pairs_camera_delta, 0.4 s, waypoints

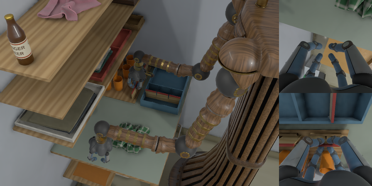R -25 -57 2108, -8 64 76, -90 29 -34, 20, tips 0 -19 179, 20 0 179, 0 21 179, -20 0 179. L -226 353 1640, -15 63 76, 75 -43 50, 37, tips 0 28 179, 28 0 179, 0 -28 179, -29 0 179. Base. Camera 1594, -2 -68 -74

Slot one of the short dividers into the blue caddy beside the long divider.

R: position x=+5 y=+2 z=-2 rotation rx=+0.1 ry=-0.1 rz=+0.1 grip=-13 thumb thumb_x=+0 thumb_y=+4 thumb_z=+0 index index_x=-9 index_y=+0 index_z=+0 middle middle_x=+0 middle_y=-7 middle_z=+0 ring ring_x=+3 ring_y=+0 ring_z=+0 | L: position x=+0 y=+0 z=+0 grip=+1 thumb thumb_x=+0 thumb_y=+0 thumb_z=+0 index index_x=+0 index_y=+0 index_z=+0 middle middle_x=+0 middle_y=+0 middle_z=+0 ring ring_x=+0 ring_y=+0 ring_z=+0 | base forward=+0 left=+0 turn_left=+0.0
